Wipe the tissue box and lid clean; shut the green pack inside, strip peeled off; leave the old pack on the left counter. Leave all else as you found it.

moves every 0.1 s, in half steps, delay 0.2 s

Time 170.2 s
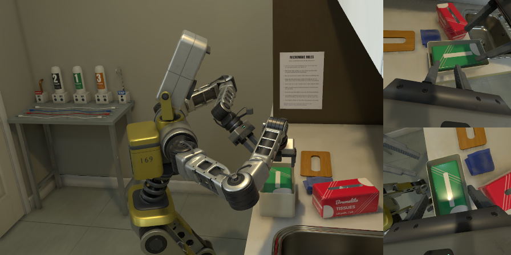C522 R561675587510586550598500480095e520649501 L548675615563567461447500415036e523636710

R496458482 L492426570489518486500e410514607
L503424567489518486500e405520594
L502426569486518485500e393526587
L493430576486516485500
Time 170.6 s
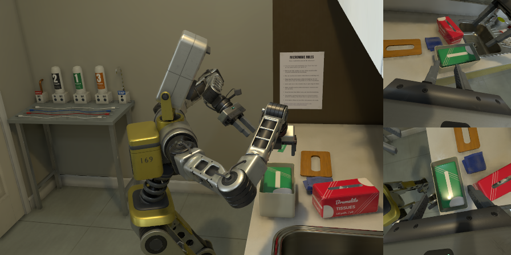C522 R560663582510586549598500480095e519647500 L544659629564557449439499421036e504637731

L483436578486516485500
L479438577486518485500
L483436576486518485500
L488438571488518484500
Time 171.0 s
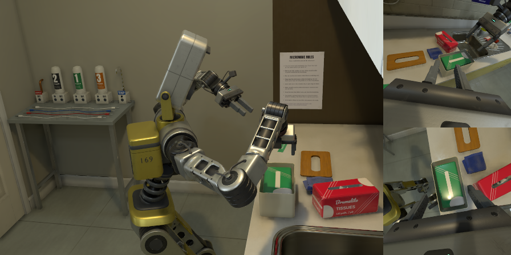C522 R560663582510586549598500480095e519647500 L542644645563544436429498429036e479645745

L494460543493512489500
L499484515
hold
L500502498
